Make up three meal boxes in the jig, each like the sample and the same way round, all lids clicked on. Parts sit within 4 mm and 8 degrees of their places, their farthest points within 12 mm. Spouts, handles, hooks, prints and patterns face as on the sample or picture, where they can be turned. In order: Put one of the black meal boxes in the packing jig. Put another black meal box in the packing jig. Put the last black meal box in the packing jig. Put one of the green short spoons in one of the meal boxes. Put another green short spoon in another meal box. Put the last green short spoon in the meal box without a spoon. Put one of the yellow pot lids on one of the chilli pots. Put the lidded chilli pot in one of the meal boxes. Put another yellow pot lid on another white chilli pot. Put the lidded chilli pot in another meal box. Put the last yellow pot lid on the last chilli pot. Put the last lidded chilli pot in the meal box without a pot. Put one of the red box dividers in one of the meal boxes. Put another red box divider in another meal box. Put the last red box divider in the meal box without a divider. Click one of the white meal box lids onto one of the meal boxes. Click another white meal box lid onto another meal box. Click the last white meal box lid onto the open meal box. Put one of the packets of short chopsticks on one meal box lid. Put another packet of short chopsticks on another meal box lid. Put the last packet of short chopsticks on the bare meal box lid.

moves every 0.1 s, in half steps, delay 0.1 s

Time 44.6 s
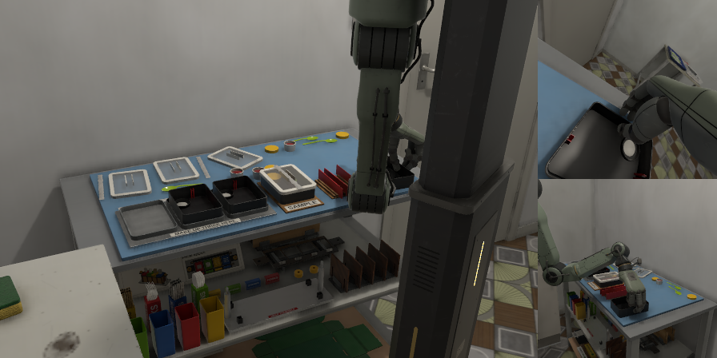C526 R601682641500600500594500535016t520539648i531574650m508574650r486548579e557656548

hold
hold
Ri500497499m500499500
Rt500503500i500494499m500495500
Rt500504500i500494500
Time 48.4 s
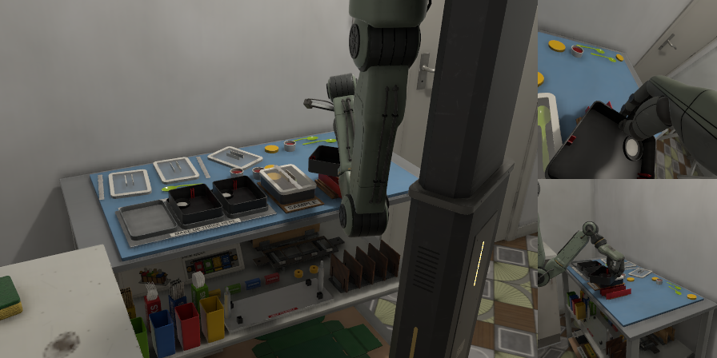C526 R549660621501600500537499593000t520546648i531562650m509563650r486551567e550660528

R420500467499462502500
R419502469499462502500
R419502469498462503500
R420500467498462503500
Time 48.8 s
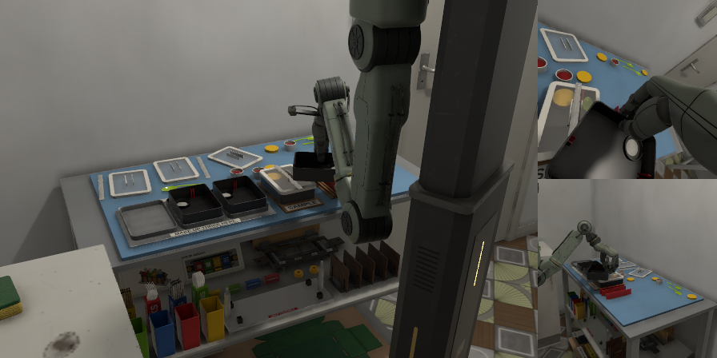C526 R531660614502600500509500600000t520546648i531562650m509563650r486551567e551660522

R421500468501462503500
R419500469501462503500
R419500469499464502500
R419500469499464502500
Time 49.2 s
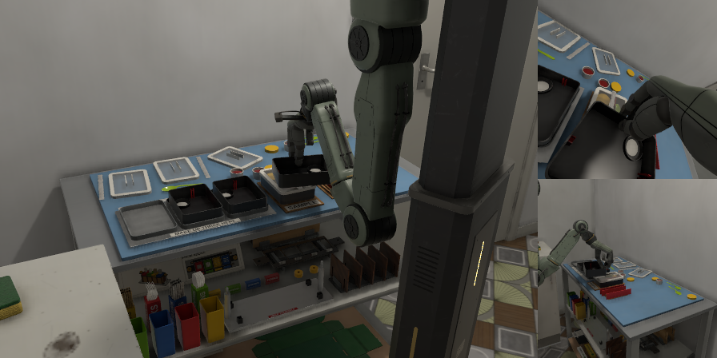C526 R512660606501600501478499597000t520546648i531562650m509563650r486551567e552660520

R420502467499462502500
R420502467499462502500
R419500469499462502500
R419498469498462503500
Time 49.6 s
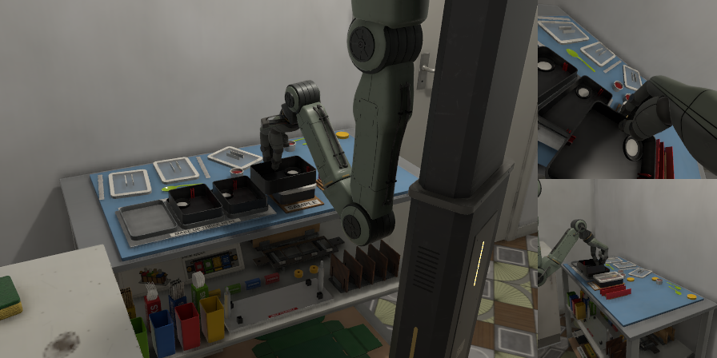C526 R497660600501600501454499589000t520546648i531562650m509563650r486551567e552660521

R419500469496462502500
R419500469499462502500
R419500469499462502500
R419500469499462502500
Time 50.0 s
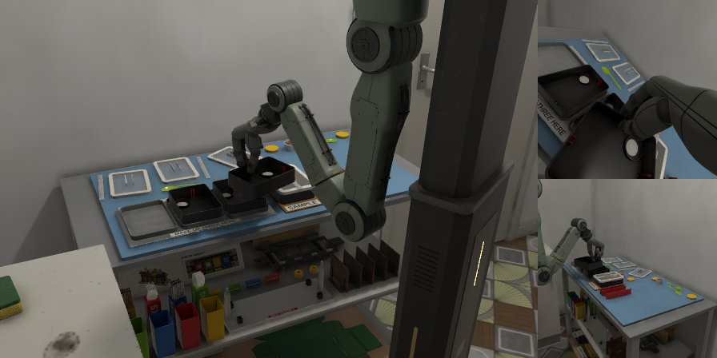C526 R479660593501600501431500572000t520546648i531562650m509563650r486551567e548660526

R419500469499464502500
R419500469499464502500
R419500469499462502500
R420500467499462502500
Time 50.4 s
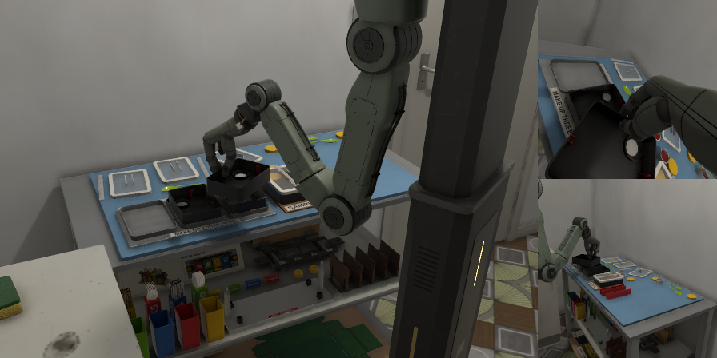C526 R461660586501600501414500550000t520546648i531562650m509563650r486551567e540659532

R420500467499462502500
R419500469499462502500
R419500469499464502500
R419500469499464502500
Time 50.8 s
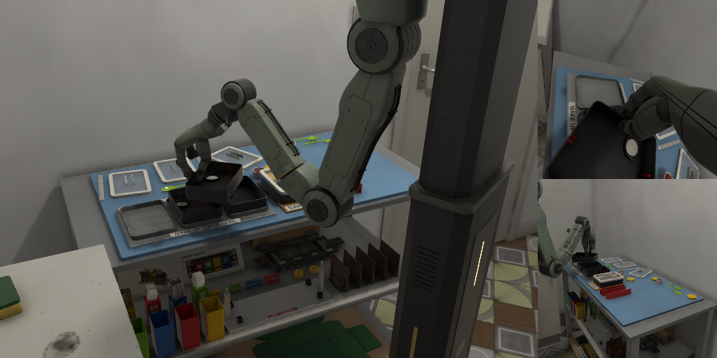C526 R444660579501600501403500524000t520546648i531562650m509563650r486551567e530657537

R419500469499462502500
R419498469499462502500
R419498469497464501500
R419500469499464502500
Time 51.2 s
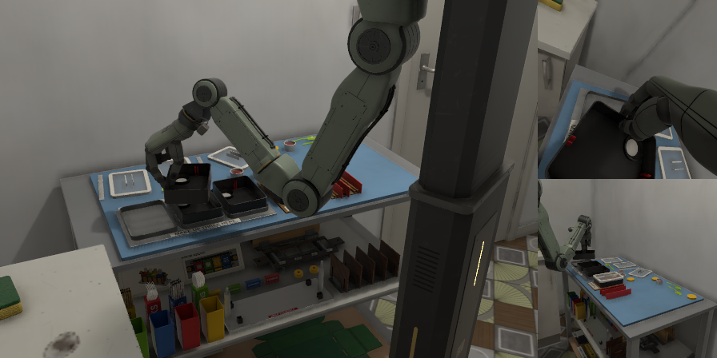C526 R426659572501600501400501496000t520546648i531562650m509563650r486551567e518652542

R420506467499462502500
R421514468499464502500
R428532472499468502500
R440552477499472502500
